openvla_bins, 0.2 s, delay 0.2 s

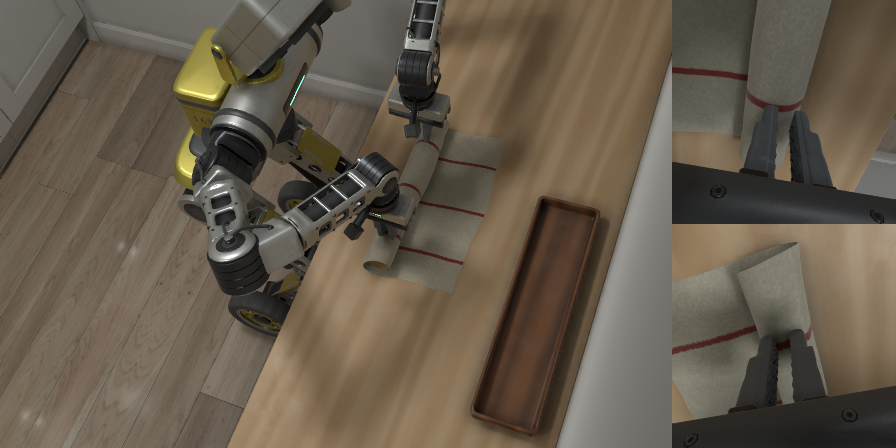R 99 13 1688, 14 47 87, -91 -29 30, 12. L 174 -183 1775, 14 47 87, -91 -29 31, 12. Base. Camera 1551, -14 -47 -87

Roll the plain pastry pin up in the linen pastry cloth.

140 132 125 128 128 128 28 140 132 125 128 128 128 27 128 128 128
